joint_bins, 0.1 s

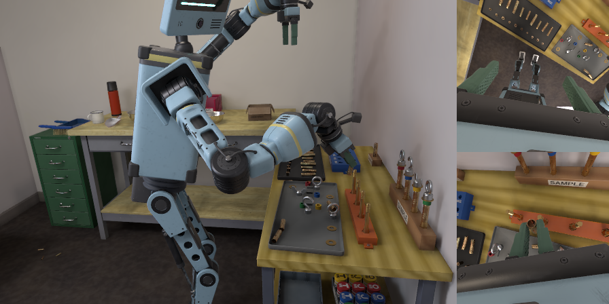R joints 41 54 -17 107 57 -76 23, 534 -378 174, 58 16 -80, 10 -99 -13, 14. L joints 143 4 -94 55 125 -111 56, 453 26 536, 1 0 -100, 0 -100 0, 110. Torso joints 497. Base. Camera 71 -1334 558, 8 95 -31, 99 -10 -6

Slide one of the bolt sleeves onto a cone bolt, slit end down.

127 128 127 126 124 137 117 19 128 128 128 128 128 128 128 255 128 128 128 128
